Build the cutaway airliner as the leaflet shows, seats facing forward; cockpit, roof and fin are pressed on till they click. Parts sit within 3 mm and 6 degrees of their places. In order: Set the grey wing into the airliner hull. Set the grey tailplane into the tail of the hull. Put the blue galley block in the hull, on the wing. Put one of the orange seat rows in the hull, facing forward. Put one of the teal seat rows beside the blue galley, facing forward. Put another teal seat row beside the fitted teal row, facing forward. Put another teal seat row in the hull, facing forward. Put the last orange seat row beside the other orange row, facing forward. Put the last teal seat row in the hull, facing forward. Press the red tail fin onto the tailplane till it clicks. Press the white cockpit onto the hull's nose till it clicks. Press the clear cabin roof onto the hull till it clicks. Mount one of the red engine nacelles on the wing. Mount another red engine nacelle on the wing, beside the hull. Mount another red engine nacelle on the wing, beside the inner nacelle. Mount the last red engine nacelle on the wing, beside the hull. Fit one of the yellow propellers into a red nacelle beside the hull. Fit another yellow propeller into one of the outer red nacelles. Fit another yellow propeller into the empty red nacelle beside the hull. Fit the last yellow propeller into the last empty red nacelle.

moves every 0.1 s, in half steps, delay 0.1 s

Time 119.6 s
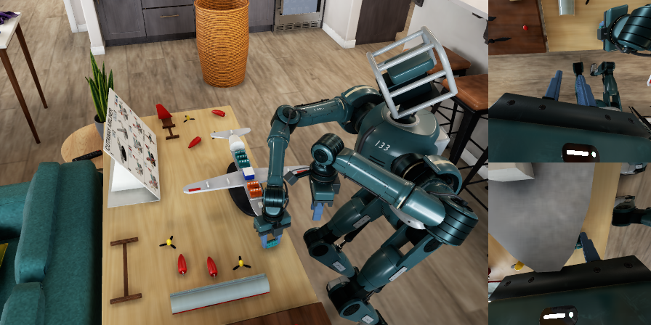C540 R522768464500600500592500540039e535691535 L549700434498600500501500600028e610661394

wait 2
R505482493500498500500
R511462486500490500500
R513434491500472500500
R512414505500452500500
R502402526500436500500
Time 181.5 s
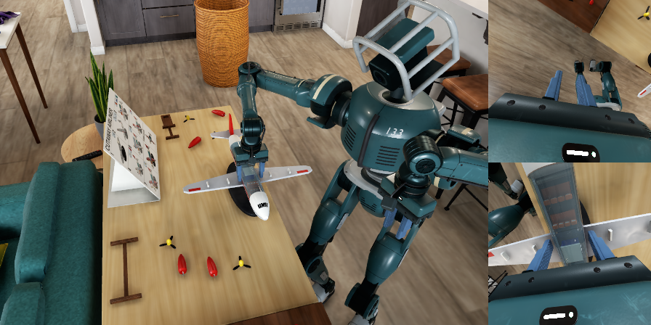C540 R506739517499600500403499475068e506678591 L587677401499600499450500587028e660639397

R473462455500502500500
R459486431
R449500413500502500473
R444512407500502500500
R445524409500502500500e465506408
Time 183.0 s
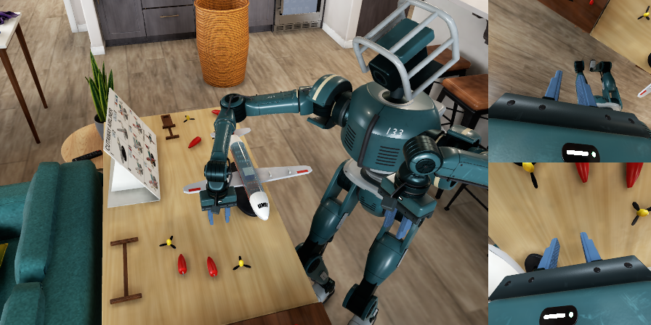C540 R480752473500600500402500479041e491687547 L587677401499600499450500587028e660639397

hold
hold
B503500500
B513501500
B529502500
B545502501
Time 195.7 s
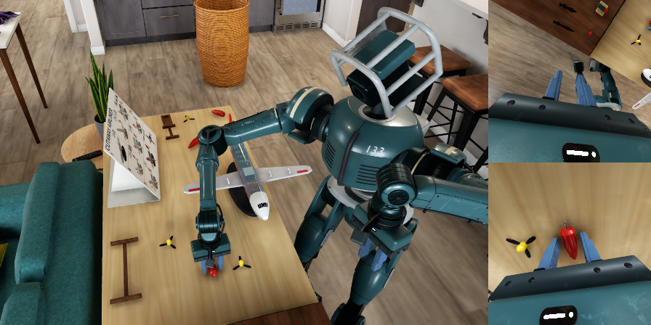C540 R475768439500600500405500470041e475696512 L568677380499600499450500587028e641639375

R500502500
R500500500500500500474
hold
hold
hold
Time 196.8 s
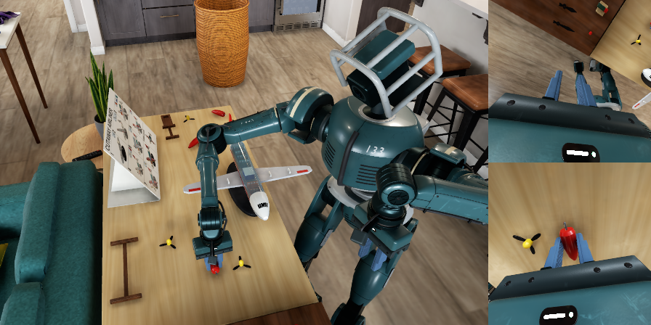C540 R478764439500600500405500468026e475695512 L568677379499600499450500587028e641639375

R547412505501490497500e491458505
R550408506501490497500
R551404508501490497500
R551408508502490499500
R546416506500490500500
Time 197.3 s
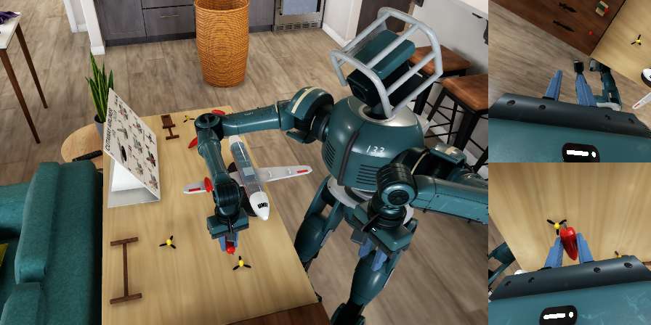C540 R490740440501600500408501461026e473685513 L568677380499600499450500587028e641639375

R538432505500492500500
R529450503
R519468502501498497500
R509484500
R503494501500498500500
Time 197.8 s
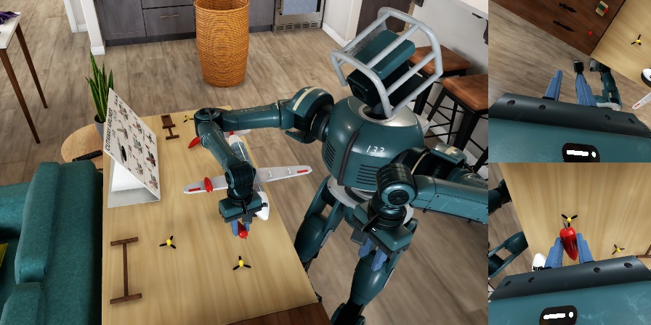C540 R498726441502600500410502456026e472679512 L568677379499600499450500587028e641639375

R500500500
hold
B498500500
B490501497
B476502492
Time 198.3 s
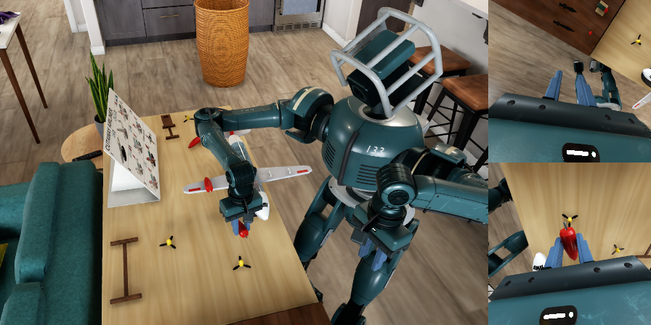C540 R499726442502600500410501456026e472679511 L568677380499600499450500587028e641639376

B463503487
B460504486
B470503489
B485501494
B492495494
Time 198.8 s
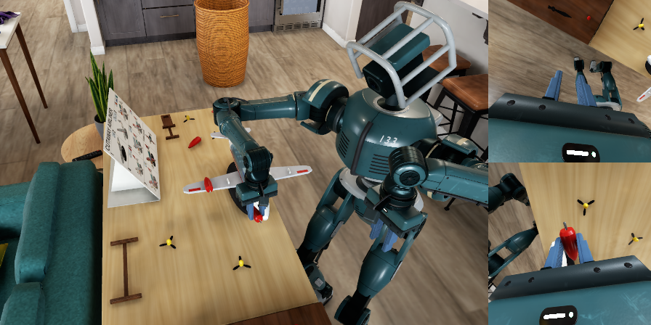C540 R510726456501600500409501459026e485679526 L577677392498600499454500589028e649639384

B487488488
B475481478
B465475470
B457470464
B453468461
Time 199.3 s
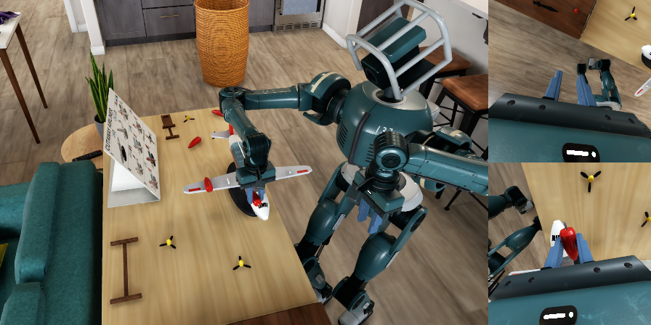C540 R509726477501600500406501466026e490679545 L571677408499600500460500592028e645639394

B453468461
B457470463
B462474467
B470480474
B480486483
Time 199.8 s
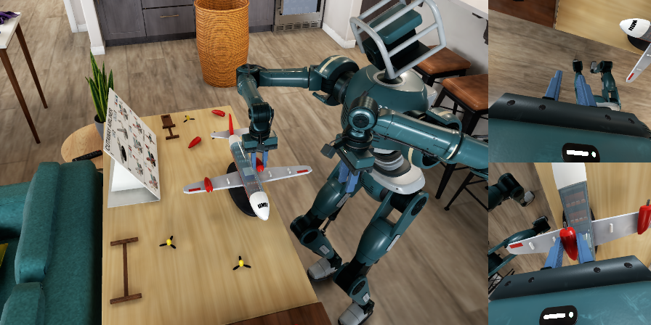C540 R513726517501600499402501478026e504679588 L566677440499600499472500596028e637639417

R500500496502500499500
hold
hold
hold
hold
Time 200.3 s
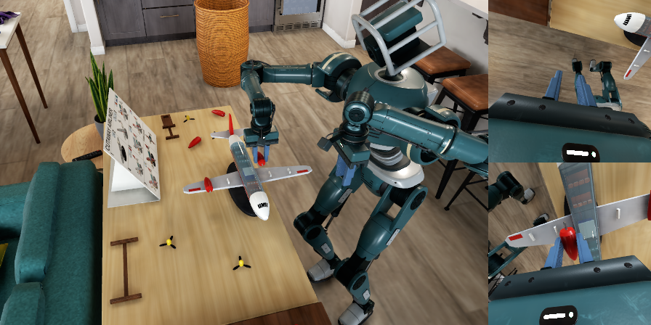C540 R515726522502600500402502480026e507679596 L566677445499600500474500597028e636639422

hold
hold
hold
hold
R513516498500498500500
R526534498500496500500
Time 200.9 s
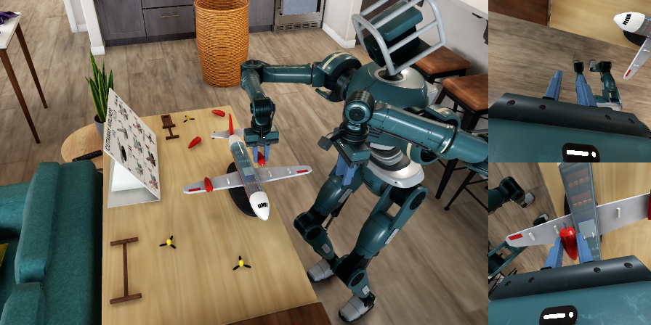C540 R515726522502600500402502480026e507679597 L566677445499600500474500597028e636639422

R539552498500494500500
R541556497499492498500
R532546497499494498500
R520528499500496500500
R511516499
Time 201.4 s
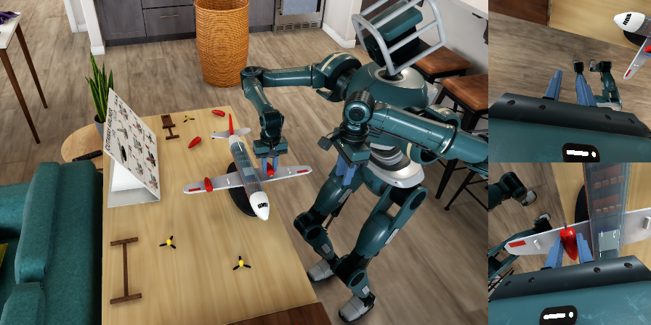C540 R523738522502600500403502475026e508684595 L566677445499600500474500597028e636639422

R506508499
R504504500
hold
hold
hold
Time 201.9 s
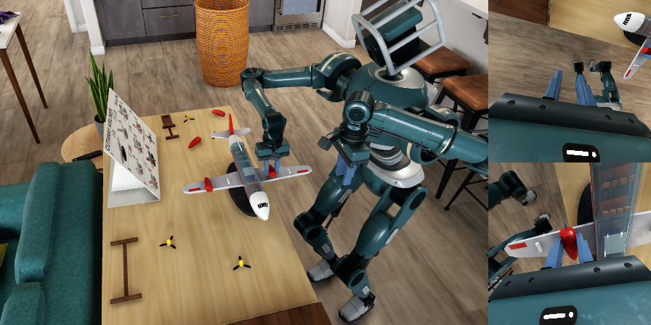C540 R525740522502600500403502475026e508686595 L566677445499600500474500597028e636639422

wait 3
R500502500
R497506499
R497510499
R500508500
R500506500
R500506500
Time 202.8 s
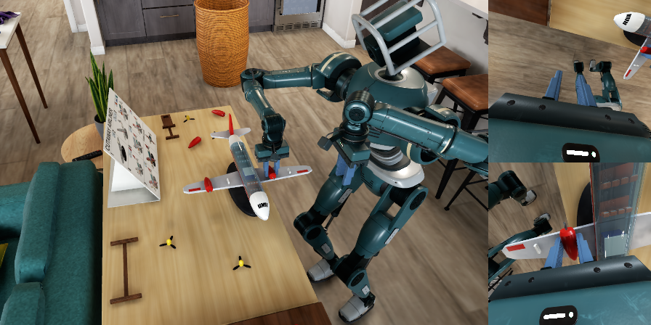C540 R525741522502600500403502475026e508686595 L566677445499600500474500597028e636639422

R500506500
R500506500
R500506500
R500506500
R500506500
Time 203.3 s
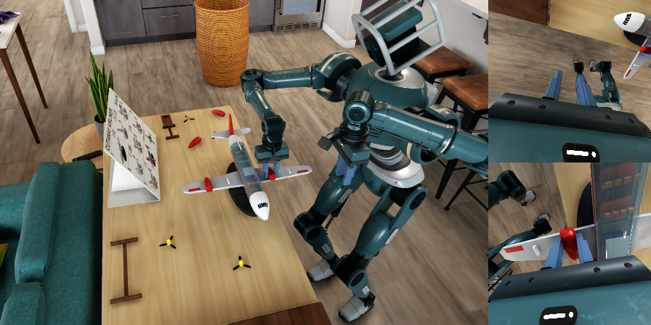C540 R524743522502600500403502475026e508687595 L566677445499600500474500597028e636639422

R502506499
hold
R500502500
hold
hold
R500502500500500500511
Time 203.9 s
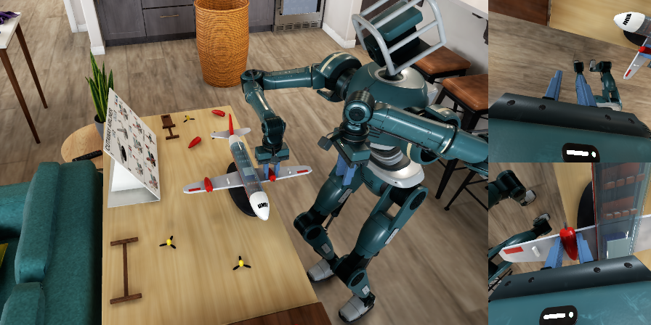C540 R525744522502600500403502474026e508688595 L566677445498600500474500597028e636639422

hold
hold
hold
R500480500
R500446500
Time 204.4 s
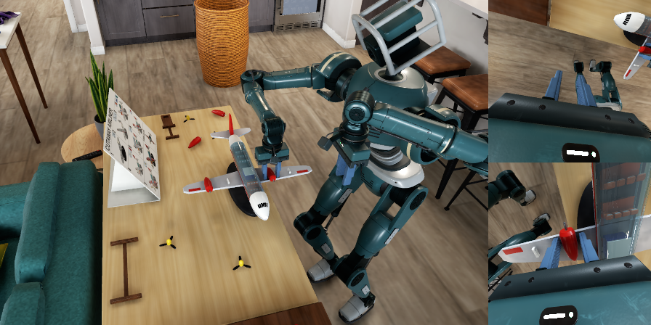C540 R525744522502600500403502474037e508688595 L566677445499600500474500597028e636639422

R496428509500498500500
R489436528500496500500
R480448553500492500500
R471456580500488500500
R464462597500486500504
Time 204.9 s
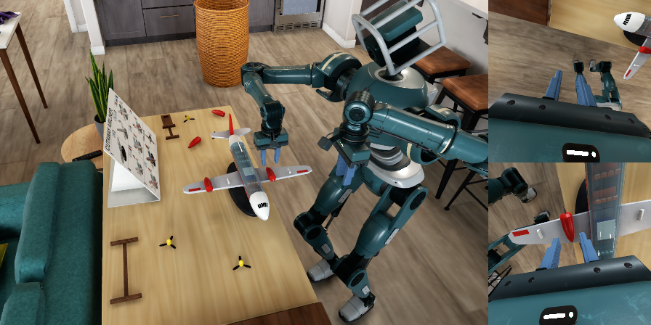C540 R523730527502600500404502472037e508681600 L566677445499600500474500597028e636639422

R461468605500484500500
R461472605500484500500
R461478605500484500500
R460482608500484500500
R458486608503484501500
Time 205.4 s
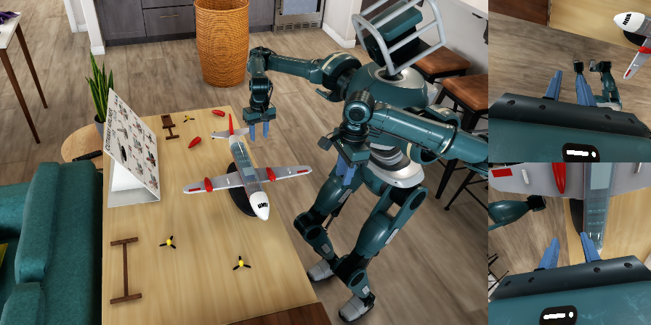C540 R514722551502600499408501460041e517678628 L566677445498600500474500597028e636639422

R460488608503482501500
R460490608500482500500
R460492608500484500500
R458496608501484502500
R458500608501482502500
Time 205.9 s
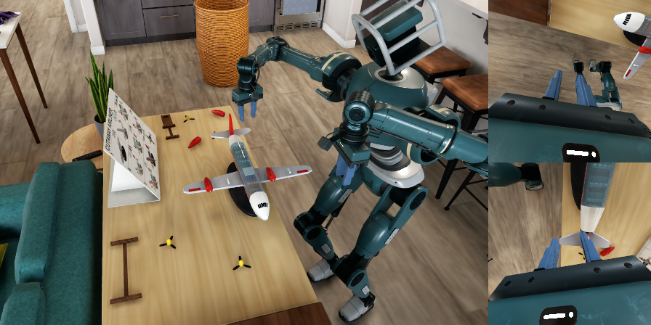C540 R502718582501600499416501446041e534676648 L566677445498600500474500597028e636639422

R458502608500482500500
R458506608500484500500
R460508608501484502500
R461514609503482501500e535500520
R460518608503482501500e525502514
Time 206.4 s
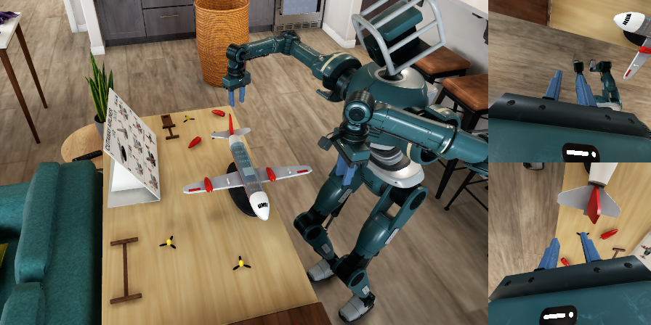C540 R491719610500600500425500434041e548674658 L566677445498600500474500597028e636639422

R459522606500484500500e516504510
R461526605500484500500
R462536602501484502500
R463544599501484502500
R463554595501484502500
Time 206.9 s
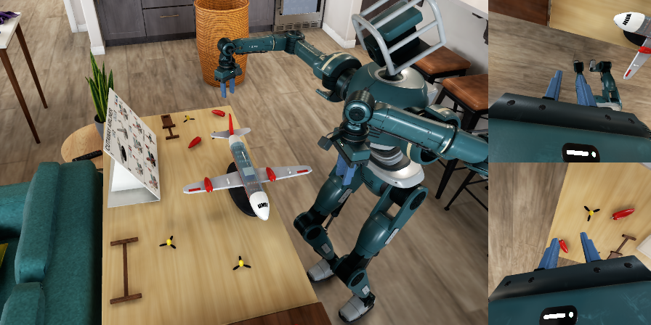C540 R482726638501600500435501424041e553674660 L566677445498600500474500597028e636639422

R465564590501486502500
R469578576501488502500
R474588565501490502500
R480592548500492500500
R487586531500494500500
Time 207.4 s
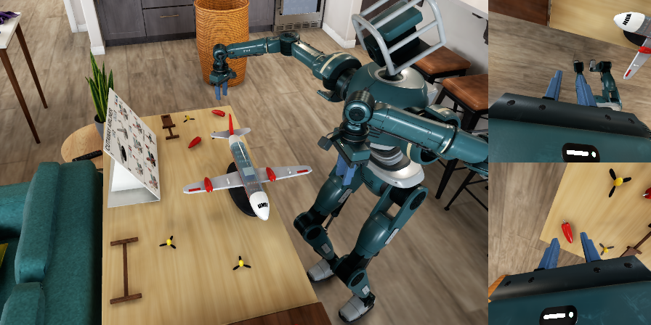C540 R474743660500600501445501417041e548675657 L566677445498600500474500597028e636639422

R491570513
R497546504
R500528500
R500514500
hold
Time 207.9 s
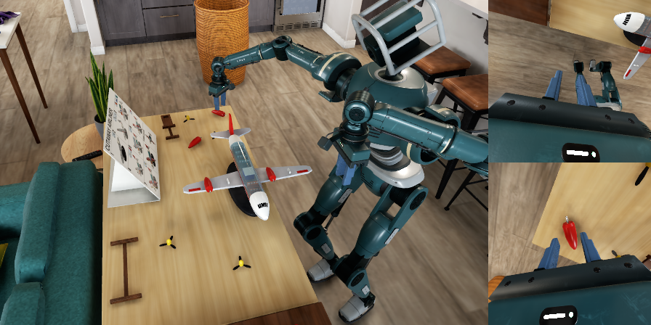C540 R472759665500600501447501415041e542678654 L566677445498600500474500597028e636639422

R499502498
hold
hold
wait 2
R498510501500498500500
R497522499
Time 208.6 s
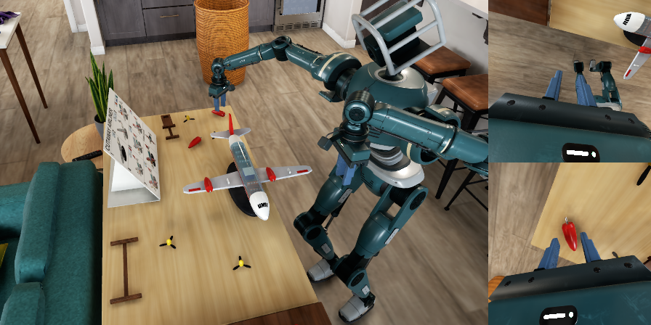C540 R472759665500600501447501415041e541679653 L566677445499600500474500597028e636639422

R497538499
R498544501
R500532500
R500516500
hold
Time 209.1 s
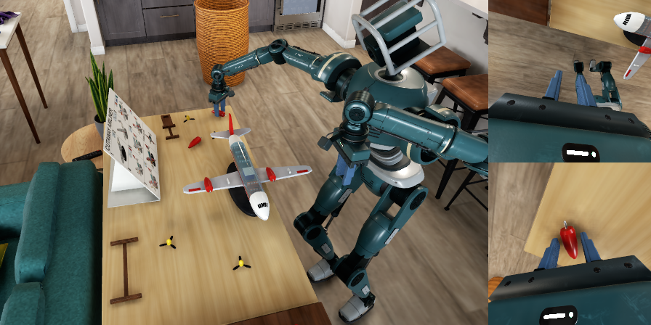C540 R471768665500600501448501415041e538681651 L566677445499600500474500597028e636639422

R500502500
hold
R500500500500500500474
hold
hold
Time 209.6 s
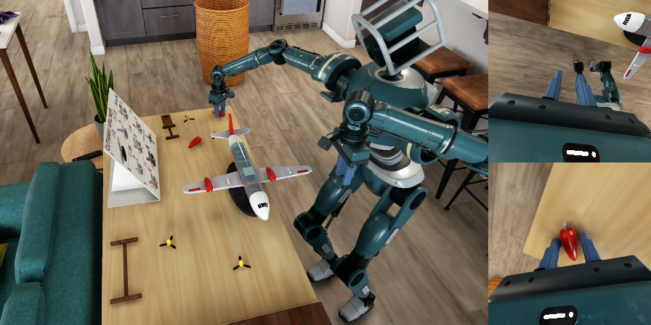C540 R471768665500600501448501415035e538681651 L566677445499600500474500597028e636639422

hold
hold
hold
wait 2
R502480499
R505458493
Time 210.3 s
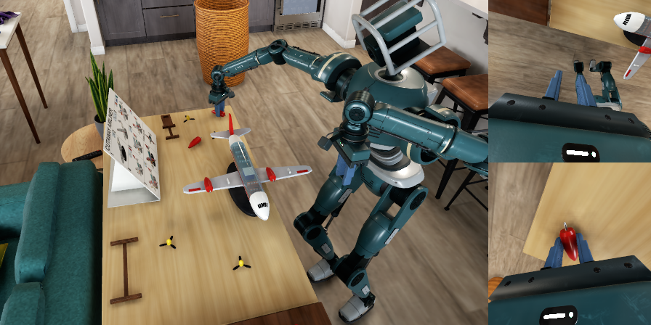C540 R471768665500600501448501415026e538681651 L566677445499600500474500597028e636639422

R515438472500504500500
R526430449500508500500
R536434430500512500500
R543442418500514500500e549486527
R547450411499514498500e542492521
